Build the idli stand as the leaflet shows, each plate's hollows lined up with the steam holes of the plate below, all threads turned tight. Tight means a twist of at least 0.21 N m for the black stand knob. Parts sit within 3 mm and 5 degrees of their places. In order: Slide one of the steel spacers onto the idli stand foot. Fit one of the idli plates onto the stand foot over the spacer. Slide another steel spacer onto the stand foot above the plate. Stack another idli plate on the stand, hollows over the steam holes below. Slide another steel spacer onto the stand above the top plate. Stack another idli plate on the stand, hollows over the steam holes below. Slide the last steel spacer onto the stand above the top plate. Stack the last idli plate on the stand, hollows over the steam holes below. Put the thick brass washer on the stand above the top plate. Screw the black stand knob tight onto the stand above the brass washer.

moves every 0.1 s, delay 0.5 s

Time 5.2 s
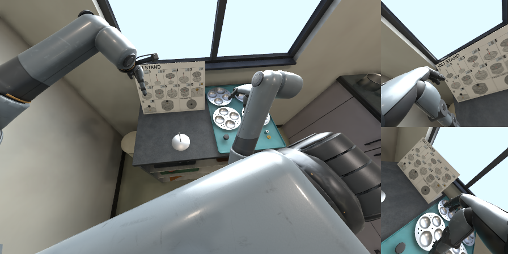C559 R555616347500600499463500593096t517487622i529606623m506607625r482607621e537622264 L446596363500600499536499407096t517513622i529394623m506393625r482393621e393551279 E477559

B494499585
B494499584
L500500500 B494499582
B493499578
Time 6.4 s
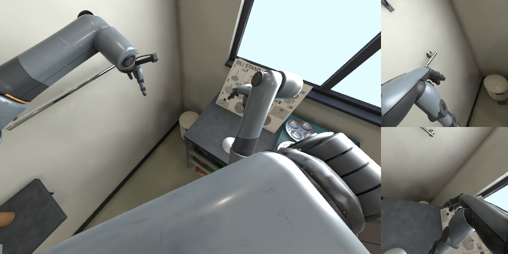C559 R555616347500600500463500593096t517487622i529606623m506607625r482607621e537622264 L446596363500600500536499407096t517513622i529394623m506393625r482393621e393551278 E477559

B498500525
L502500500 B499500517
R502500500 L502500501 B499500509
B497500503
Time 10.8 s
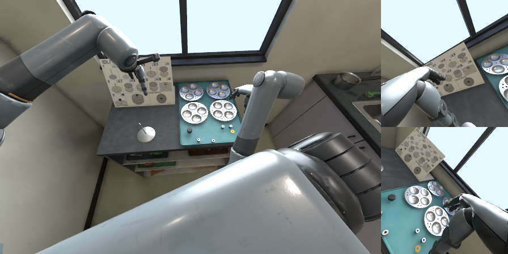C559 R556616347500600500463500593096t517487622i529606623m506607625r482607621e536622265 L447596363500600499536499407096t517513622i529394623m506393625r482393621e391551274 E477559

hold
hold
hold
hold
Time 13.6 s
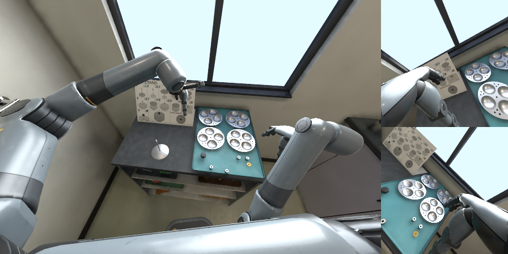C550 R587619322500600500493500600096t517487622i529606623m506607625r482607621e544625249 L494600367512599496506496400096t517513622i529394623m506393625r482393621e408556302 E495550

L531483480486492462500e490522488
L527476482483490459500e489522486
L520470485480488457500e490522485
L511464490477486455500e488523482
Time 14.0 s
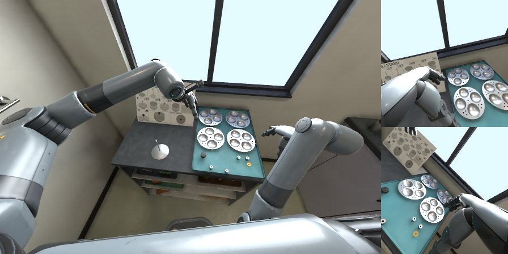C550 R587619321500600500493500600096t517487622i529606623m506607625r482607621e544625249 L507602360545589487504484401096t517513622i529394623m506393625r482393621e406561300 E495550

L500460497475484453500e488524480
L488458505473482451500e488524478
L475458512470480449500e489522477
L461458518468479447500e488520475
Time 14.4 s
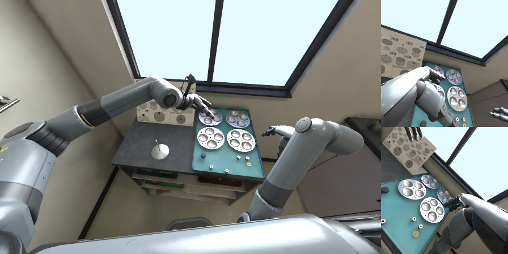C550 R587619322500600500493500600096t517487622i529606623m506607625r482607621e544625249 L519595352580556480501464407096t517513622i529394623m506393625r482393621e401569296 E495550

L448459520468480446500e488517475
L437461520467480444500e487513476
L429466517466481441500e486508477
L423478514466481440500e487505478
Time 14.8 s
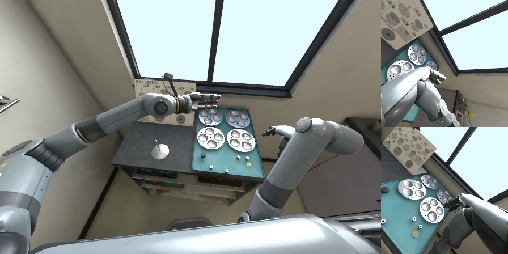C550 R587619322500600500493500600096t517487622i529606623m506607625r482607621e544625249 L523577349599489492487436424096t517513622i529394623m506393625r482393621e396578288 E495550

L419491511466481439500e487503477
L416508509466480439500e487502476
L417522507468479442500e488502476
L422531505470480446500e489502476
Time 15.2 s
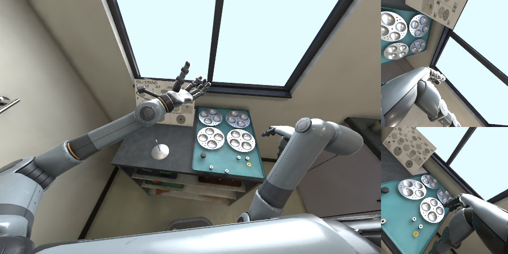C550 R587619322500600500493500600096t517487622i529606623m506607625r482607621e544625249 L504558359561431540451428451096t517513622i529394623m506393625r482393621e390584278 E495550

L429534501473481450500e490501476
L437535495476481454500e491500476
L446534489478481457500e492499478
L454533484480481460500e492498478
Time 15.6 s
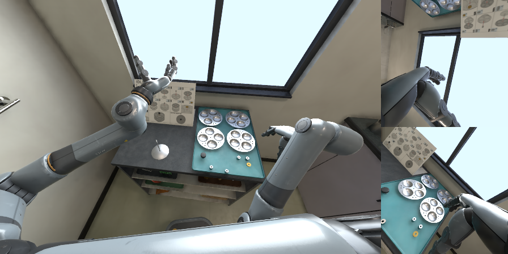C550 R587619322500600500493500600096t517487622i529606623m506607625r482607621e544625249 L463552369475454586412473460096t517513622i529394623m506393625r482393621e384585268 E495550

L463530480481482463500e493497479
L471527477482482466500e493495481
L478524475484482470500e494495482
L484520475485484473500e495495484
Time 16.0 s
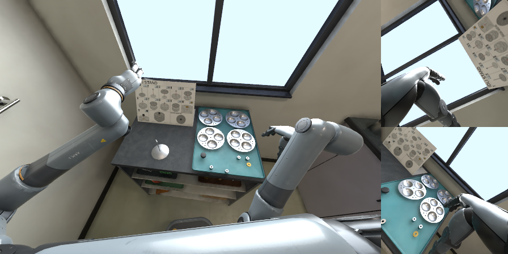C550 R587619322500600500493500600096t517487622i529606623m506607625r482607621e544625249 L431569369442524578423515438096t517513622i529394623m506393625r482393621e379585257 E495550

L488517475486485476500e495494485
L492514476487486479500e496494487
L495511477488488482500e496493487
L497508480489489485500e496494489
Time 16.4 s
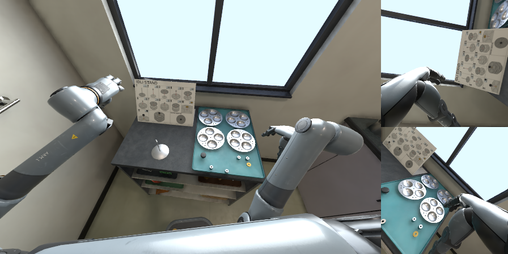C550 R587619322500600500493500600096t517487622i529606623m506607625r482607621e544625249 L414585361453574548455527415096t517513622i529394623m506393625r482393621e375584248 E495550

L498506482491491487500e498495492
L500505485492492490500e498496493
L500504488493494492500e498496495
L500502491495496494500e498497495
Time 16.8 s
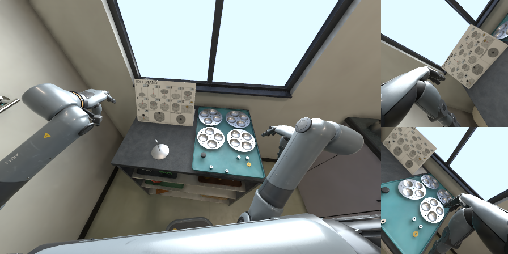C550 R587619322500600500493500600096t517487622i529606623m506607625r482607621e544625249 L409592350474593524482520404096t517513622i529394623m506393625r482393621e373581241 E495550

L500501494497497496500e499498497
L501500497
hold
hold
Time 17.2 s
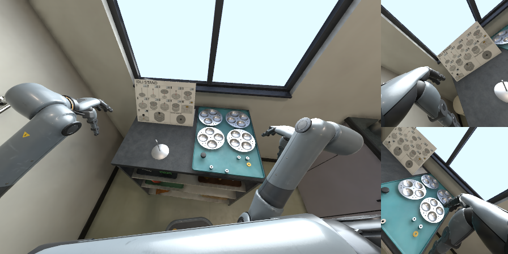C550 R587619322500600500493500600096t517487622i529606623m506607625r482607621e544625249 L409596340494600505501505400096t517513622i529394623m506393625r482393621e372580237 E495550

hold
R500501500 L499501500
R500505500e500505500 L499505500e500505500
R500511500e500512500 L500511500e500511501
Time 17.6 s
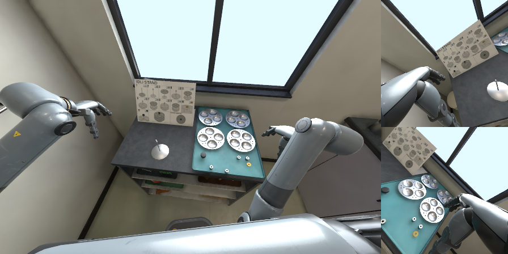C550 R587619322500600500493500600096t517487622i529606623m506607625r482607621e544625249 L409597337500600500506500400096t517513622i529394623m506393625r482393621e372579236 E495550

R500517500e500518501 L501517500e500518501
R500522500e499521499 L500522500e500521500
R500526500e498522497 L500527500e501523499
R500525500e499521497 L500526500e500522499
R500522500e500521499 L500522500e500521500
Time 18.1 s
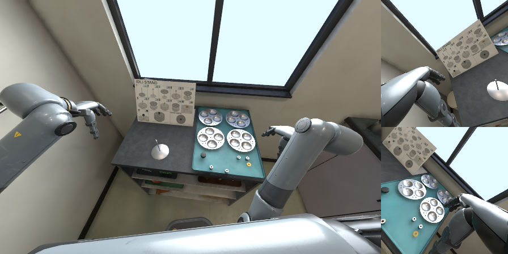C550 R587619322500600500493500600096t517487622i529606623m506607625r482607621e544625249 L409597337500600500506500400096t517513622i529394623m506393625r482393621e372579236 E495550

R500521500e500521500 L500520500e500521501
R500521500e500521500 L500520500e500521501
R500521500e500521500 L500520500e500521501
R500521500e500521500 L500521500e500521500
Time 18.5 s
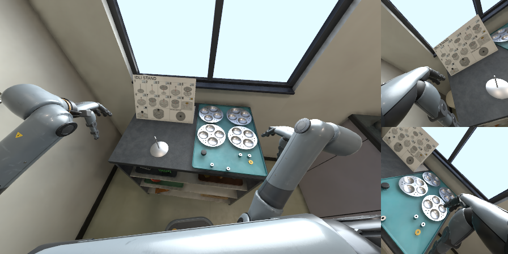C550 R587620322500600500493500600096t517487622i529606623m506607625r482607621e543625248 L409598337500600500506500400096t517513622i529394623m506393625r482393621e372579235 E495550

R500521500e500521500 L500521500e500521500
R500520500e500521500 L500520499e500521501
R500521500e500521500 L500520500e500521501
R500521500e500521500 L500521500e500521501
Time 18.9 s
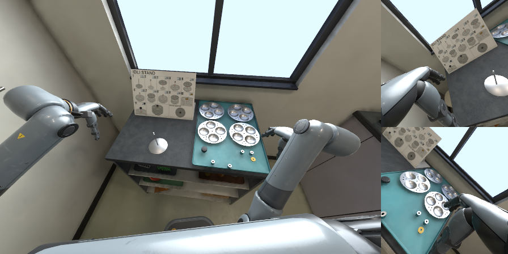C550 R587621322500600500493500600096t517487622i529606623m506607625r482607621e543626248 L409599337500600500506500400096t517513622i529394623m506393625r482393621e372580235 E495550

R500520500e500521501 L500520500e500520501
R500519500e500521501 L500520500e500520501
R500519499e501521501 L500519500e500520501
R500516499e502521503 L500516500e499519502
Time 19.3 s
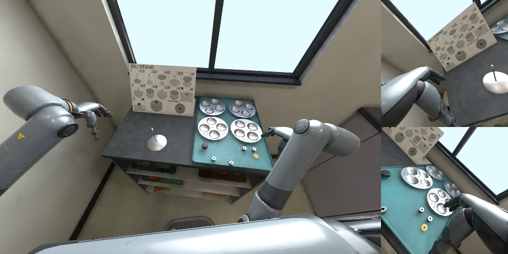C550 R587621322500600500493500600096t517487622i529606623m506607625r482607621e543625248 L409599337500600500506500400096t517513622i529394623m506393625r482393621e372579235 E495550

R500510500e502515504 L500510500e499514502
hold
hold
hold
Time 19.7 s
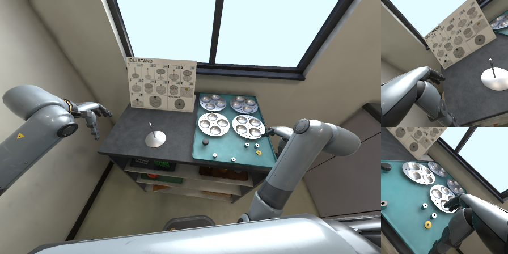C550 R587621322500600500493500600096t517487622i529606623m506607625r482607621e543625248 L409599337500600500506500400096t517513622i529394623m506393625r482393621e372579235 E495550

hold
hold
hold
Rm500492500r500498500
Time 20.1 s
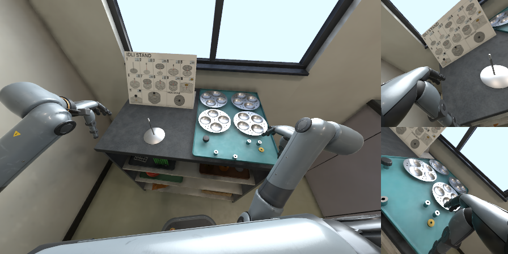C550 R587619322500600500493500600096t517487622i529606623m506607625r482607621e544625249 L409597337500600500506500400096t517513622i529394623m506393625r482393621e372579236 E495550

Rm500470495r502475501 L501500499
Rm500448475r505446485
Ri500499500m500449455r504442459 L500500500
Rm500471459r502463447
Rr500487467
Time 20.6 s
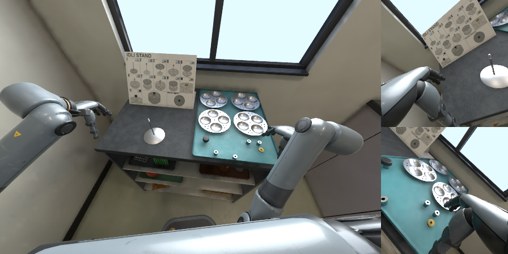C550 R587619322500600500493500600096t517487622i529606623m506607625r482607621e544625249 L409597337500600500506500400096t517513622i529394623m506393625r482393621e372579236 E495550

Rm500499492
Rm500499497r500500495
hold
Lm500508500r500502501
